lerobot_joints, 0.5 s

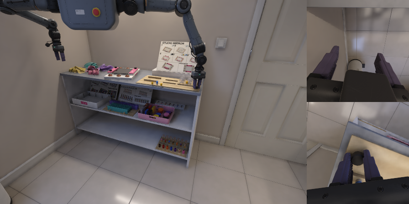R joints 35 93 -136 73 11 20 81, -29 -736 847, 0 0 -100, -18 98 0, 25. L joints 88 89 -112 121 -69 -12 87, 301 451 992, 0 0 -100, -53 -85 0, 76. Torso joints 712. Base. Camera -1108 -374 1239, 90 -2 -44, -2 -100 1
{"right_j1.pos": 35.1, "right_j2.pos": 93.4, "right_j3.pos": -135.9, "right_j4.pos": 72.7, "right_j5.pos": 11.4, "right_j6.pos": 19.7, "right_j7.pos": 81.1, "right_grip.pos": 27, "left_j1.pos": 88.4, "left_j2.pos": 89.2, "left_j3.pos": -112.5, "left_j4.pos": 120.6, "left_j5.pos": -69.0, "left_j6.pos": -12.1, "left_j7.pos": 87.0, "left_grip.pos": 81, "t1.pos": 712.3, "forward.pos": 0.0, "left.pos": 0.0, "turn_left.pos": 0.0}

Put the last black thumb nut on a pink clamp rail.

{"right_j1.pos": 27.5, "right_j2.pos": 109.6, "right_j3.pos": -114.4, "right_j4.pos": 90.1, "right_j5.pos": -4.8, "right_j6.pos": 17.3, "right_j7.pos": 69.4, "right_grip.pos": 0, "left_j1.pos": 88.0, "left_j2.pos": 89.3, "left_j3.pos": -111.9, "left_j4.pos": 120.6, "left_j5.pos": -69.1, "left_j6.pos": -12.1, "left_j7.pos": 87.0, "left_grip.pos": 81, "t1.pos": 712.1, "forward.pos": -0.1, "left.pos": -0.1, "turn_left.pos": 0.0}
